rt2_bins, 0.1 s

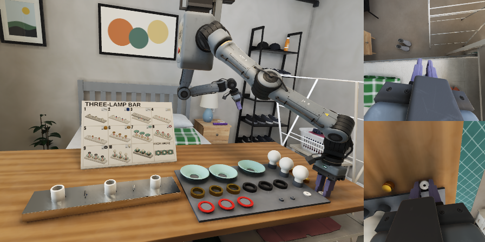R 470 -584 15, 0 0 -100, 19 -98 0, 24. L 437 301 172, 48 13 -87, -4 -98 -17, 14. Base. Camera -183 -1237 446, 11 96 -26, 99 -9 8

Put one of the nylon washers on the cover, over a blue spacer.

0 128 128 134 128 128 128 202 128 128 128 128 128 128 217 128 128 128
